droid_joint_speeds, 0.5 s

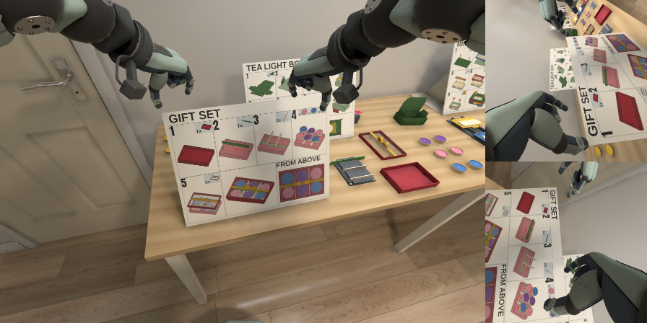R joints 164 25 44 97 41 -30 -62, 519 -132 312, 28 -22 -93, 70 72 3, 37, tips 13 5 105, 13 73 106, 5 37 62, -8 34 56. L joints 161 28 50 95 47 -29 -66, 520 142 316, 27 21 -94, -70 71 -4, 37, tips 13 -5 104, 13 -74 105, 5 -37 62, -8 -34 56. Torso joints 591. Base. Head 0 46. Camera 133 2 526, 69 0 -72, 0 -100 0

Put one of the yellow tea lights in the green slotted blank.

[0.00, 0.00, 0.00, 0.00, 0.00, 0.00, 0.00, 0.54, 0.000, 0.000, 0.000, 0.000, 0.000, 0.000, 0.000, 0.000, 0.000, 0.000, 0.000, 0.000, 0.00, 0.00, 0.00, 0.00, 0.00, 0.00, 0.00, 0.54, 0.000, 0.000, 0.000, 0.000, 0.000, 0.000, 0.000, 0.000, 0.000, 0.000, 0.000, 0.000, 0.000, -0.051, 0.138, -0.027, 0.00, 0.00]
